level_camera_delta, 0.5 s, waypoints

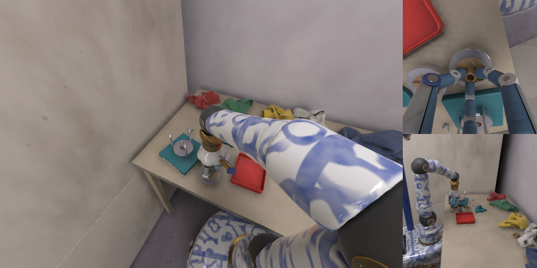R 32 503 284, 0 100 1, -99 0 -16, 17, tips 0 -16 146, 15 9 146, -14 8 146. Base. Camera 554, 0 73 68, 100 0 0

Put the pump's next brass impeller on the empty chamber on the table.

R500485500500500500523t500486500i511507500m489507500 B500500500
